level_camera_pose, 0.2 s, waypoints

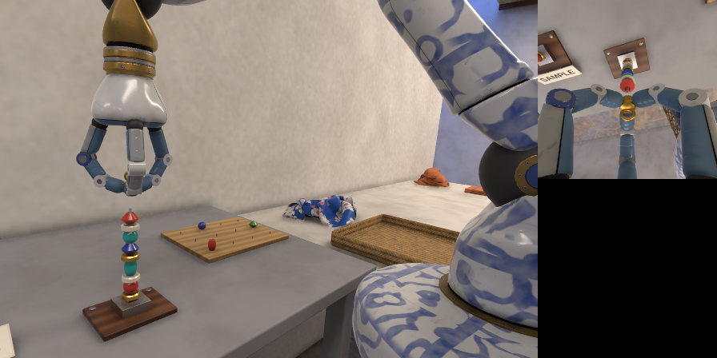R -176 101 419, -1 100 0, 100 1 0, 13, tips 0 -15 132, 13 7 132, -12 7 132. Base. Camera 272, 1 16 99, 100 -7 0
R456525355499600500600501500013t500500500i500500500m500500500 B500500500

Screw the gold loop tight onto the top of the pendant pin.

R456528355499600500600501500000t500503498i494497496m506497496
